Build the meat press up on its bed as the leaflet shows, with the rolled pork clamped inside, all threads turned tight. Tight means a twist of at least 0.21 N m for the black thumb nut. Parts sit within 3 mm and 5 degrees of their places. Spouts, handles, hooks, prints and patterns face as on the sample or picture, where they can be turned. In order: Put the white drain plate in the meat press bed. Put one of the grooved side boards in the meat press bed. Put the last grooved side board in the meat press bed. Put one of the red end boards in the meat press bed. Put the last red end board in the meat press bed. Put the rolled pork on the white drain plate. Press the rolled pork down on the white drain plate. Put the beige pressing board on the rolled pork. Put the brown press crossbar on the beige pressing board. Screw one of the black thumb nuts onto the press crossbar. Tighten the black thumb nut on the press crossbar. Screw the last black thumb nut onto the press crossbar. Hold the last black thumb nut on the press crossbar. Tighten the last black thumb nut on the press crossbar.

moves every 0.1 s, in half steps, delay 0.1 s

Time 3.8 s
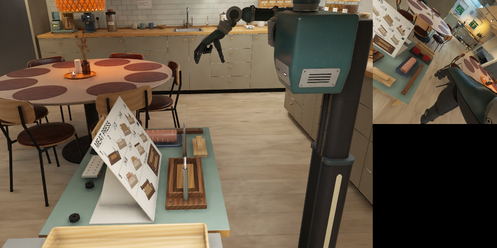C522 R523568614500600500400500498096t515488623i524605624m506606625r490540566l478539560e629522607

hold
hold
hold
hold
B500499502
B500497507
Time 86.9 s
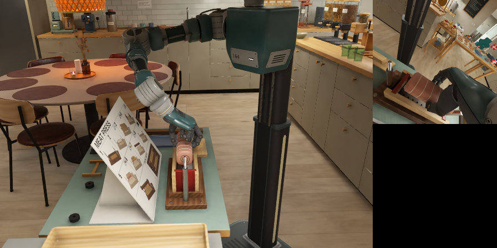C522 R497613495500600508600500503046t515515624i524577625m507577625r490543556l478542551e452539560

R504514500503498501500
R503520501
R503524501503498501500
R503524501
R504522500501498502500
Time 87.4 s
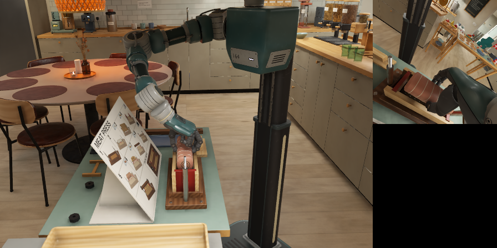C522 R497619494500600510600500504046t515515624i524577625m506577625r490543556l478542551e453542558

R503520501
R503512501
R502506499
hold
hold
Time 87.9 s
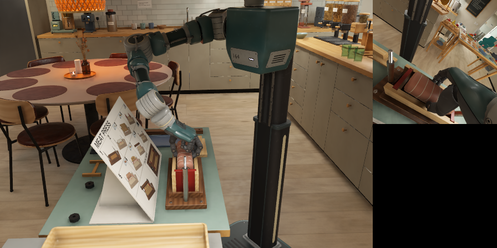C522 R497623495499599510600500505046t515515624i524577625m506577625r490543556l478542551e454545557

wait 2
R503498501t501512498i499494499m500495498
Rt500504500i500498500m500498500
R503496501t500499500i500501500m500501500
R503494498t500499500i500501500m500501500e500490496
R502492499t500498500i500503500m500502500
R502490499t500497500i500504500m500503500r500499502l500499501
R503482501t500498500i500503500m500503500r500498506l501498505
